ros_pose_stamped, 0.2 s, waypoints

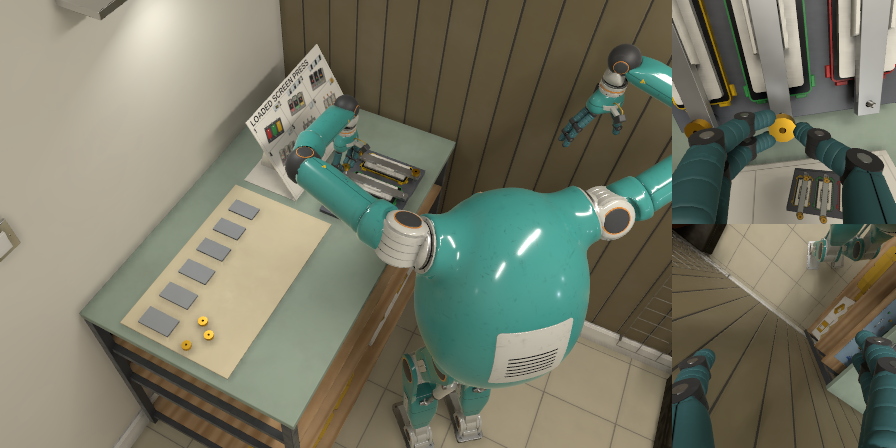R 267 -349 1153, 0 0 -100, 0 100 0, 126, tips 0 -75 146, 12 74 147, -12 74 147. L 563 229 877, 1 -1 -100, -60 80 -1, 15, tips 0 17 145, 12 -16 147, -12 -15 147. Base. Camera -711 571 2262, 60 -15 -79, -23 -97 0
right_pose: {position: {x: 0.2670, y: -0.3494, z: 1.1531}, orientation: {x: 0.000, y: 1.000, z: 0.000, w: 0.000}}
right_gripper: {position: 0.1261}
right_thumb: {thumb_x: 0.0000, thumb_y: -0.0749, thumb_z: 0.1456}
right_index: {index_x: 0.0115, index_y: 0.0736, index_z: 0.1467}
right_middle: {middle_x: -0.0115, middle_y: 0.0736, middle_z: 0.1467}
left_pose: {position: {x: 0.5627, y: 0.2285, z: 0.8770}, orientation: {x: -0.314, y: 0.949, z: -0.006, w: 0.002}}
left_gripper: {position: 0.0154}
left_thumb: {thumb_x: 0.0000, thumb_y: 0.0173, thumb_z: 0.1452}
left_index: {index_x: 0.0115, index_y: -0.0157, index_z: 0.1467}
left_middle: {middle_x: -0.0115, middle_y: -0.0148, middle_z: 0.1468}
base: {forward: 0.0000, left: 0.0000, turn_left: 0.000}

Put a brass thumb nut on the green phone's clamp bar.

right_pose: {position: {x: 0.2673, y: -0.3501, z: 1.1530}, orientation: {x: 0.000, y: 1.000, z: 0.000, w: 0.000}}
left_pose: {position: {x: 0.5629, y: 0.2288, z: 0.8676}, orientation: {x: -0.314, y: 0.949, z: -0.006, w: 0.001}}
left_gripper: {position: 0.0009}
left_thumb: {thumb_x: 0.0000, thumb_y: 0.0088, thumb_z: 0.1420}
left_index: {index_x: 0.0115, index_y: -0.0077, index_z: 0.1442}
left_middle: {middle_x: -0.0115, middle_y: -0.0080, middle_z: 0.1442}
